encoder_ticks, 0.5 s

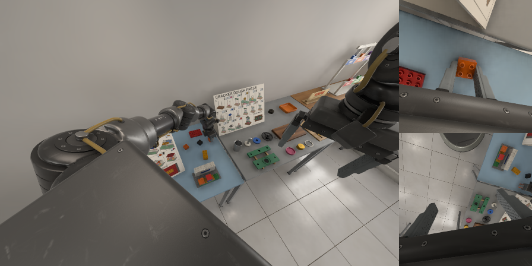R joints 156 2 -128 118 -29 44 -152, 383 -51 550, 0 0 -100, 0 100 0, 110. L joints 62 21 -101 28 -48 7 -103, 634 363 21, 15 -7 -99, -42 -91 0, 30. Torso joints 835. Base. Camera 110 48 806, 50 40 -77, 62 -78 0
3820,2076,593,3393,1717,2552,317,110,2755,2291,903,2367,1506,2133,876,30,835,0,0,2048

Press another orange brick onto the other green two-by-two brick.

3820,2078,592,3394,1717,2552,316,110,2794,2440,981,2768,1422,1931,1022,16,835,0,0,2048
